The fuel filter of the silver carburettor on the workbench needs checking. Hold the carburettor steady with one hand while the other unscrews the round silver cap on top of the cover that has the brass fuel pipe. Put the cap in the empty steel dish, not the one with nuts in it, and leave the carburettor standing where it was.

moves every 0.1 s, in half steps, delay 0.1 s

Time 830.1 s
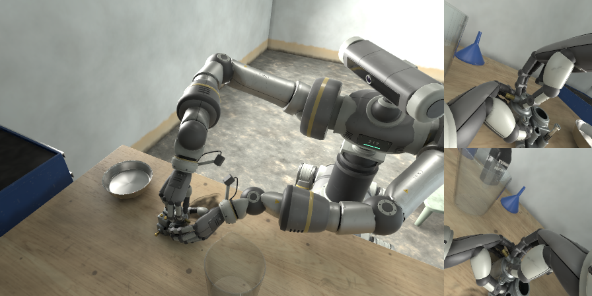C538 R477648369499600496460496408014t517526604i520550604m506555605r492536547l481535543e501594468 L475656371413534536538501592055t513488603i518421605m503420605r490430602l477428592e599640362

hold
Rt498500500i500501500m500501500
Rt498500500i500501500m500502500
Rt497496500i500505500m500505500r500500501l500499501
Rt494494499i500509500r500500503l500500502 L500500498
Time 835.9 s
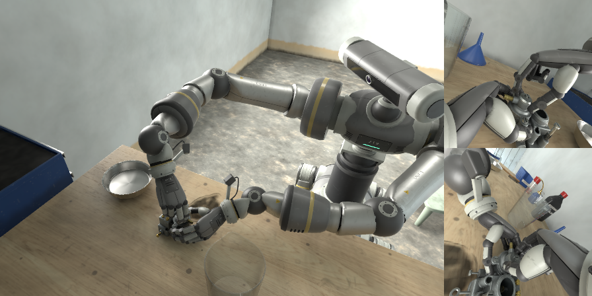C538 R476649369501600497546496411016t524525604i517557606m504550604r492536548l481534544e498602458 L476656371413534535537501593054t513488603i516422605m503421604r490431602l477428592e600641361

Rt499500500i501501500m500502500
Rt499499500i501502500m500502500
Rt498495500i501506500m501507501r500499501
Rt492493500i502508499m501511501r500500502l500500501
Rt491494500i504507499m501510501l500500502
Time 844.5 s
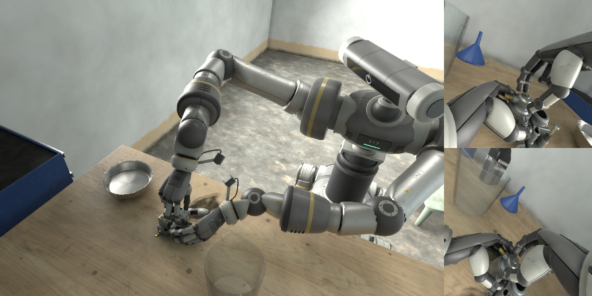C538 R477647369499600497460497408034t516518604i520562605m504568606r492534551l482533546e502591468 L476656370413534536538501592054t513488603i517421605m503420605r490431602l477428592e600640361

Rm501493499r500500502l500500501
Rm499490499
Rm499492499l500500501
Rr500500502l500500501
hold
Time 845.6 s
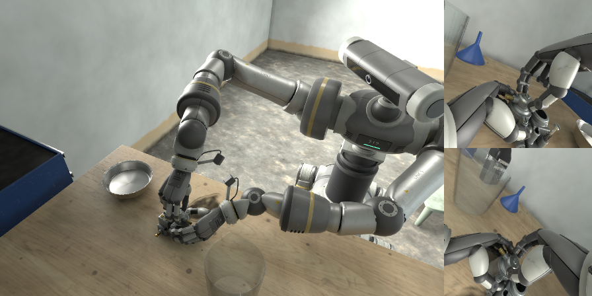C538 R477647369499600497460497408026t513521604i520560605m505559605r492534555l482533549e502591468 L476657370413534536538501592054t513488603i517421605m503420605r490431602l477428592e600641361

Ri500496500m500495500
Rt500503500i500496500m500495500
Rt499500500m500499500
Rt500501499m500499499
Rt501510497i500497499m500495498r500500499l500500499
Rt502520494i499494498m499490496r500500497l500500498
Rt501517495m499491497l501500498
R500502500t501508498i499497499m500495498l501500498
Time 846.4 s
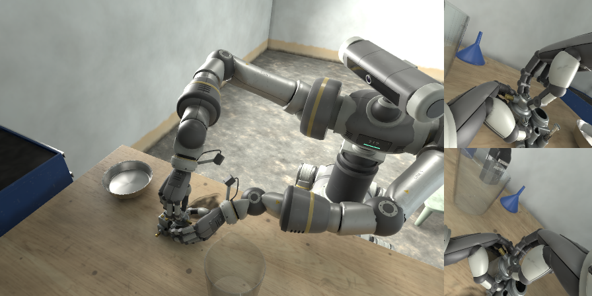C538 R477647369499600497460497408017t513525604i520554605m505554605r492533555l482533549e502591468 L476657370413534536538501592054t513488603i517421605m503420605r490431602l477428592e600641361

R500504500t500504499i500499499m500496498r500500498l500500498
R500508500r500501498
R500510500i500499500
Rt501505499m500497499r500501500
hold
hold
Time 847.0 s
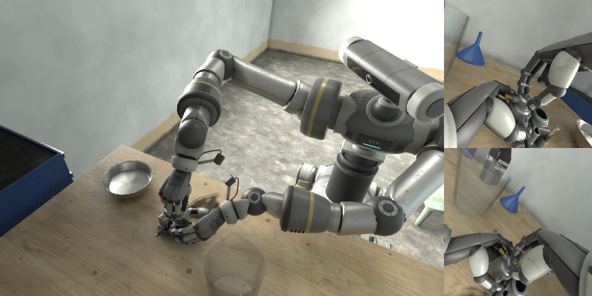C538 R477647369498600497460496408017t513524604i520554605m505554605r492534552l482533547e502591468 L476657370413534536538501592054t513488603i517421605m503420605r490431602l477428592e600641361

R498510500t501506499
Rr500500501l501500501
R500512500
R500514500
R498516500
R498518500
R498516500500494500500
R500510500500488500500t501509498
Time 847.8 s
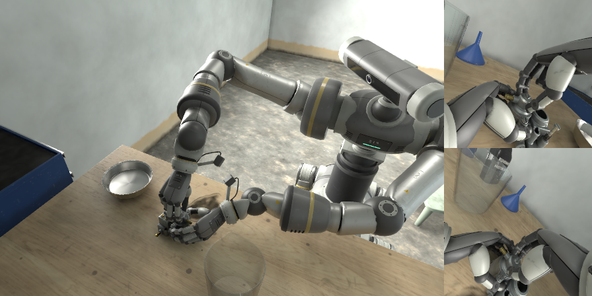C538 R477649369499600497461497408019t513523604i520554605m505554605r492534552l483533548e502591468 L476657370413534536538501592054t513488603i517421605m503420605r490431602l477428592e600641361

R500508500500480500500t501511497i499497499m500496499
R500508500500474498500
R500508500500470498500t500512497i499495499m500495499
R500508500500470500500t499513496i499494498m500494498
R500508500500480500500
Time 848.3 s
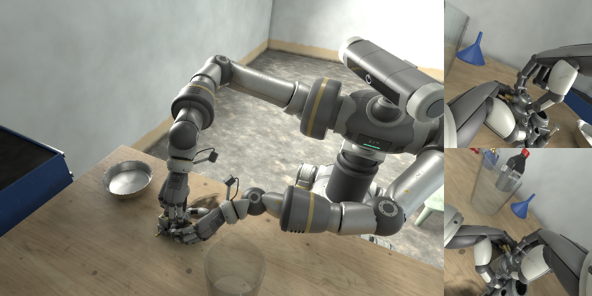C538 R477649369500600496481496402018t515524604i519555605m504554605r492534552l483533548e501595468 L476657370413534536538501592054t513488603i517421605m503420605r490431602l477428592e600641361

Rt497515496i499492498m501494498r500500499l500500499
Rt497516495m501493498
hold
Rt496518494i499491497
R500504500t496519493i499490497m500492497
R502502500t496520493m500491497r500500499
R502500500t496521492i499489496
R500496500t496522492m500490496l500501499
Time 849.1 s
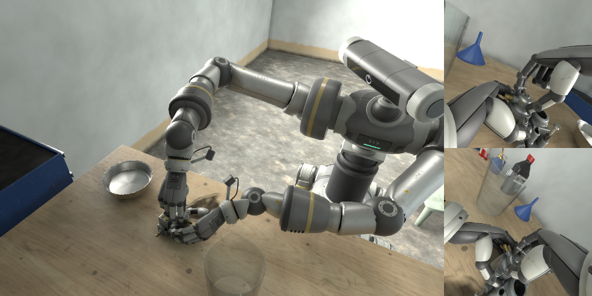C538 R477649369500600496487496401017t516524604i519555605m504554605r492534551l482533547e501597468 L476657370413534535538501593054t513488603i517421605m503420605r490431602l477428592e600641361

R500494500t496523491i499488496m500489496
R502492498
Rt496525490i498487496m501488495r500501499
Rt496525489i498486495m501487494
Rt496526489m500486494l500500499
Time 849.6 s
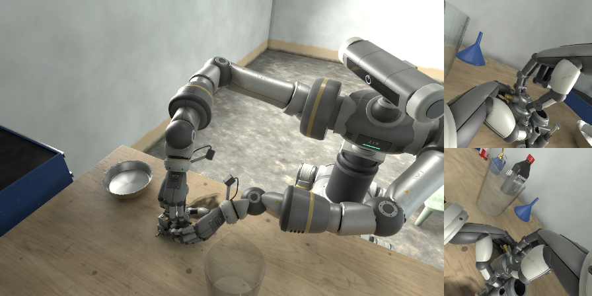C538 R477648369500600496487496401017t515525604i520555605m504554606r492535551l482534546e501597468 L476656370413534535538501593054t514488603i517421605m503420605r490431602l477428592e600641361

R500496500t496527488i498485494m500486493r499500499
Rt496521492i498489496m500489495r500500499
R500498500t499507498i499496499m501496499
R502500500t500499500i500501500m501500500r500500501l500500501 Lt502460487i500532496m501520497r499502500
R502500500m500501500r500500501
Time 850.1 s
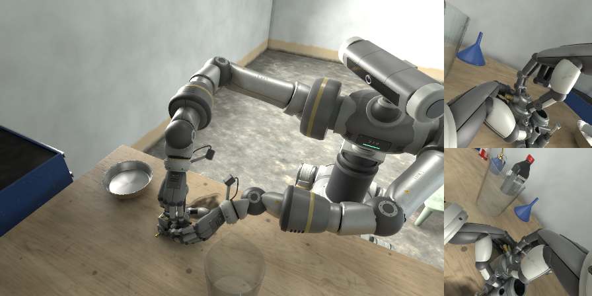C538 R476648369500600496487496401018t516524604i520555605m505554606r492535549l482534545e501597468 L476656370413534535538501593054t514488603i517421605m503420605r490431602l477428592e600641361

Rt499500500i500501500
R500498500502500500500t500500499i500501500m500501499
R500496500t500498499i500503500m500503499
R500496500t499494499i500506500m500506499r500500501l500500501
R500496502t498494500i500504500m500505500r500499503
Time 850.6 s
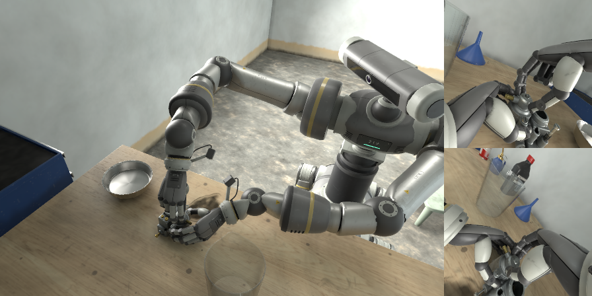C538 R477648369500600497487497401024t515522604i520558605m505558605r492535550l482534546e501596468 L476657370413534536538500592054t513488603i518421605m504420605r489430602l477428592e600641361

Rt498497501m500503500r500498503l500500501
Rt498501501i500498500m500498500r500499504l501499504
Rt499505500i500496500m500495500 Lt504460487r500504500
Rt499505500i500496500
Rt499505500i500496500m500495500
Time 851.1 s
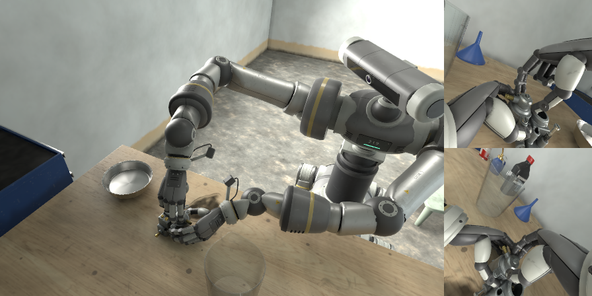C538 R477647369500600497487497401026t513520604i520559605m505559605r492534555l482533550e501596468 L476657370413534536538500592054t513488603i518421605m504420605r489430602l477428592e600641361

Rt501512497i499495499m500495498r500500499l500500499
Rt500499500i500499500m500499500r499500500l500499500
Rt500505499i499498500m500497499
Rt500505499i499497500r500500499l500500499
Li498532496r501503500
R500502500t500506499i500497499m500497499
R500504500r500501499l500500499
R500506498m500497499r500501499l500500499
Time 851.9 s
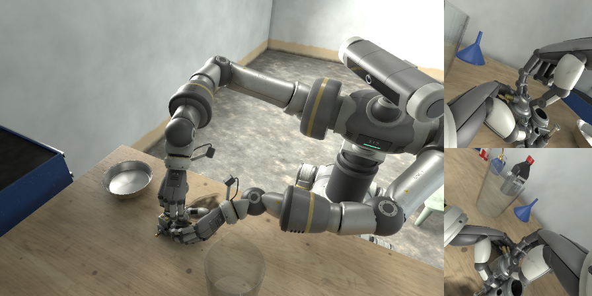C538 R477647369500600497487497401018t513524604i520554605m505555605r492534554l482533549e501596468 L476657370413534536538501592054t513488603i517421605m504420605r490430602l477428592e600641361

R500508498r500500498
R500508500l500501499
Rt500507498m500498500r500500499
Rl501500499
Rr500501499
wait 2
R498510500r500500501
Rl500500501
R500510500t499507499
R500512500
hold
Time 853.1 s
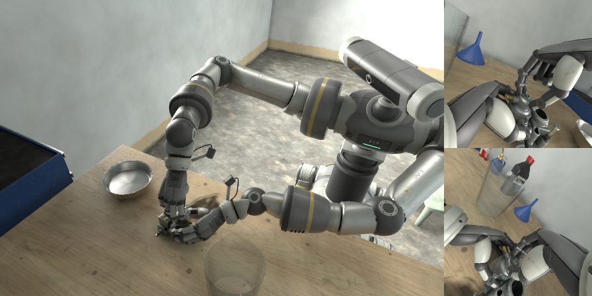C538 R477647369499600496487496401019t513523604i520554605m505554605r492535552l482533548e501596468 L476657370413534536538501592054t513488603i517421605m504420605r490430602l477428592e600641361

hold
R498506500t500509498
R498500500t500508498
Rt500502500i500499500m500499500
Rt500499500i500501500m500501500
Rt500498500
Ri500501500m500501500
R500502500t500498500i500502500m500502500
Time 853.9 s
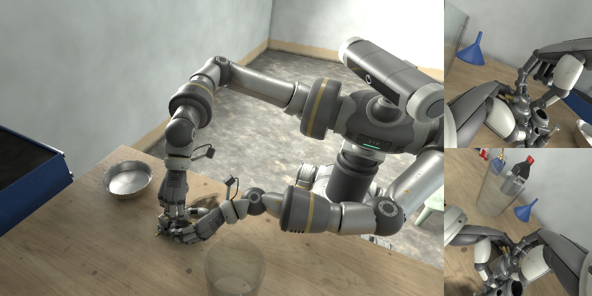C538 R477647369500600497487497401021t513522605i520555605m505555605r492535552l482533548e501596468 L476657370413534536538501592054t513488603i517421605m504420605r490430602l477428592e600641361

Rt500497500i500504500m500504500
Rt500496500i500504500m500505500 Lt505459487r500503499
hold
Rr500500501l500500501
R500500500500502500500i500501500r500500502
R500498500500518500500l500500501
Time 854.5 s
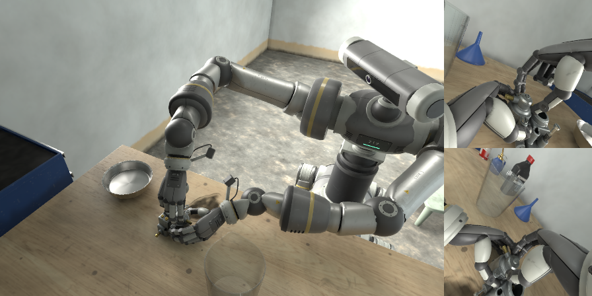C538 R477647369500600497487497401030t513518604i520560605m505561605r492535553l482533548e501596468 L476656370413534536538501592054t513488603i517421605m504420605r489431601l477428592e600641361

R500494500500538500500i500501500l500500501
R502494498500556500500r500499501l500500501
R502500500500568500500
R500502500500576500500e513460472
R500502498500584500500r500500501e508472463
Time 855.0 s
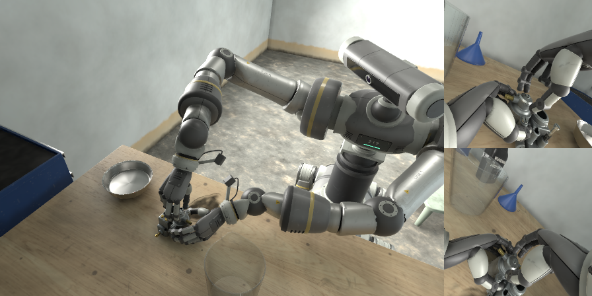C538 R477647370498600498450497413031t513517604i520561605m505561605r492534555l482533550e503588467 L476656370413534536538501592054t513488603i517421605m504420605r489431601l477428592e600641361

R500502498498590500500
R500502498498596500500
R500502498500588500500t500502500i500499500m501499500
R500504498500554500500t500505499m500498500r500500499
R500504500t501513497i499495499m500494498r500500498l500500499
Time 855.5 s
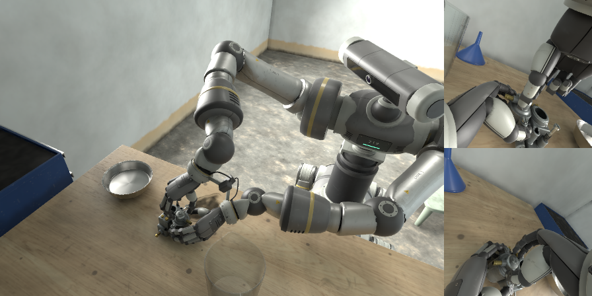C538 R477647369497600500403497477031t513517604i520561605m505561605r492534556l482533550e508578451 L476656370413534536538501592054t513488603i517421605m504420605r489431601l477428592e600641361

Rt500502500i500500501m500499500r499500500l501500500
R500502500500500500500t500497501r500500501l500500501
Rt499494501r500500501
hold
Rt500499500
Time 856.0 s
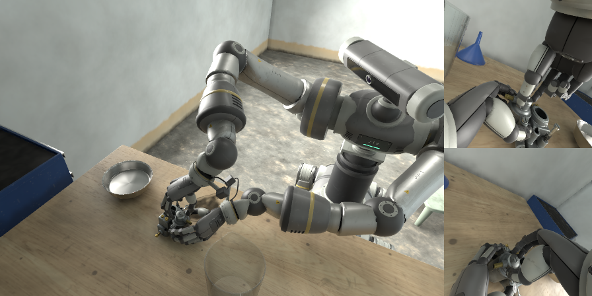C538 R477648370497600500401497485028t512519604i520560606m505559605r492534556l482533550e508578448 L476657370413534536538501592054t513488603i517421605m504420605r489431601l477428592e600641361

R500500498
Rt500503500i500496499m500499500
Rt500505500i500493499m500496500 Lt506459487i500532496m500519497
hold
Rt500504500i500495500m500496500
Rt500499500i500501500
Rt502520493i498490497m500491496r500500499l501500499
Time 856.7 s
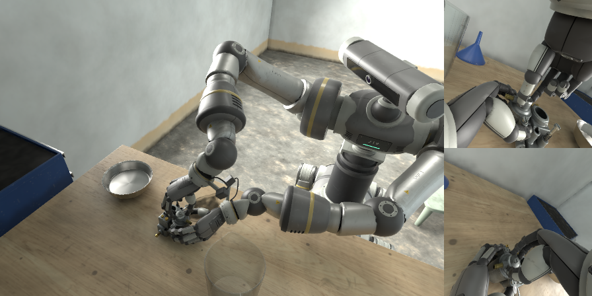C538 R477648369497600500401497485021t512522605i520555606m505556605r492534556l482533550e508578448 L476657370413534536538501592054t513488603i518421605m504420604r489431601l477428592e600641361

R500500498t505537481i497481492m499483491r500500497l501500498
Rt505538480i497480492m499482491
Rt505533483i497482493m499484492l501500498
Rt505527486i497486494m500484492r500500498l500500498
Rt505528485r500500498l500500498
R498508502i498485494r500500498l500500498
Rt506529483i498484493m500483491r500500498l500500498
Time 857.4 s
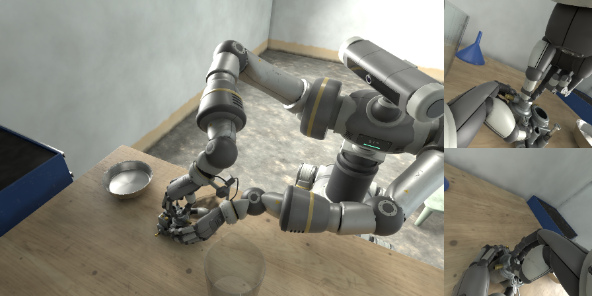C538 R477647369497600499401497485011t511530602i519552604m504555605r492534551l482533547e508577448 L476657370413534536538501592054t513488603i518421605m504420604r489431601l477428592e599641362

Rt505527486i498486494m500484492r500500498
Rt505524488i498487495m500486493r500500498l500500498
Rt504522490i498489496m501487494r500501498
Rt504520491m501488494l500501498
Rt504519492i499490497m500488495
Rt503518493i499491497m500489495r499501499
R498510500t503517493l500501499
R498512500
R500514500t503516493m500490495r500501499
R500518500t503518493m500489495
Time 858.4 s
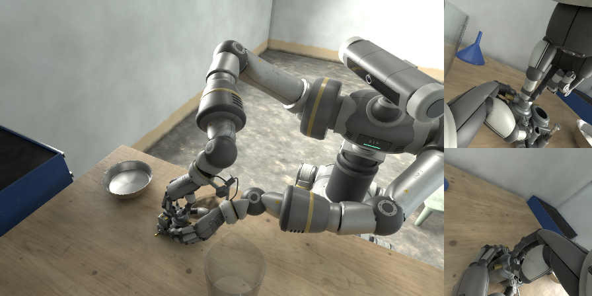C538 R477647369497600499401497485011t512530602i520552604m505555605r491535547l482535543e508577448 L475657370413534536538501592054t513488603i519421605m504420604r489431601l477428592e599641362

R498520500t504520491i498490496m500488494
R498524500t504522490i498489496m500487494
R498526500
Rt504523489i498488495m500486493
R498528500
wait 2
R498528500502488500500t505525488i497487495m499485493
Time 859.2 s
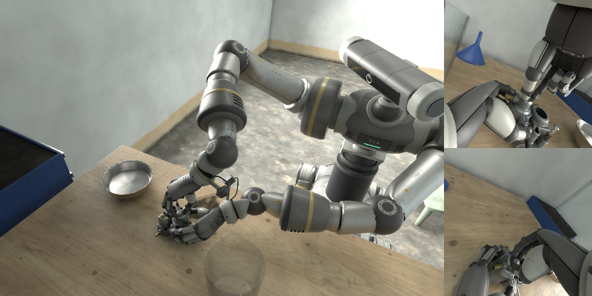C538 R477647369496600499401496485011t512530602i520551604m505555605r491536547l482535542e508578448 L476657370413534535538501592054t513488603i519421605m504420604r489430601l477428592e599641362

R498528500502476500500
R496530501502468498500m500485493
R496530501502464498500
R498530502502458498500
R498532500502452498500
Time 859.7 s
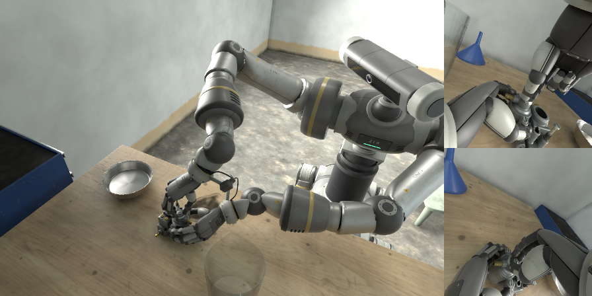C538 R477647369496600498406496465011t513530602i519552604m504554605r491536547l482535542e507580454 L476657370413534535538501593054t513487603i519421605m504420604r489430601l477428592e599641362

R496532501502448498500
R498532502502446498500t502524488i499487495m500487494 Lt504460487i498532496r501504500
R498532502502448500500
R498532500502452500500
R496530499502470498500
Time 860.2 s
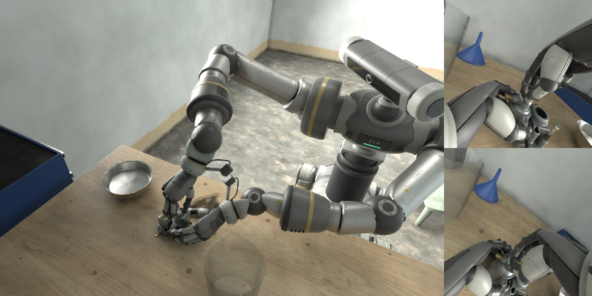C538 R477647369497600497432496427010t514529602i520551604m503553604r491536547l482535542e504586464 L476657370413534535538501593054t513487603i518421605m503420604r490430601l477428592e599641362

R496530499502488498500
hold
hold
R498528502502470498500
R498526502502442498500
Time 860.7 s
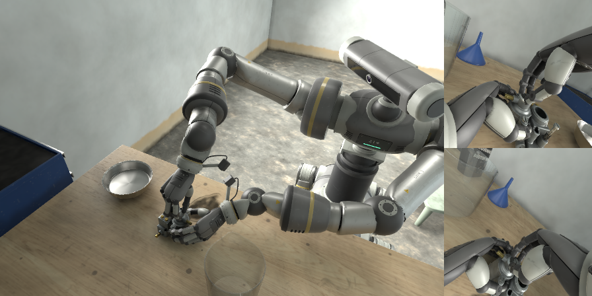C538 R477647369498600496442496419010t514529602i520551604m503553604r492536547l482535542e503588466 L476657370413534535538501593054t513487603i517421604m503420604r490430601l477428592e599641362

R496524501502430500500e480562513
R496520499502426500500e479572503 Le502498498
R496518499502422500500e482568487
R496518499502418500500e485550467
R498518500500412500500
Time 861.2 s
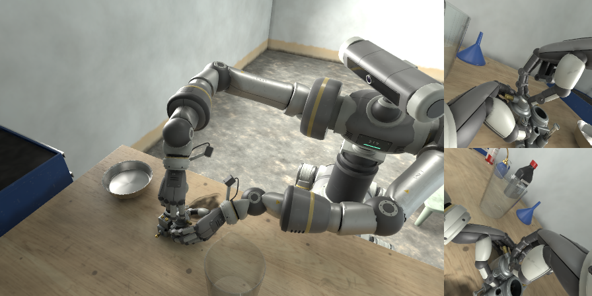C538 R477647369500600497500497400010t514529602i520551604m503552604r491536547l482535542e499602467 L476656370413534535538501593054t513487603i517421604m503420604r490430601l477428592e600641361

R498518500500406498500t501524489i498489496m501489494
R500518500500404498500
R500518498500404500500t501523490i498490496
R500518498500404500500
R501514496500430500500t501518493i498493497m501492496r500500501l500500501
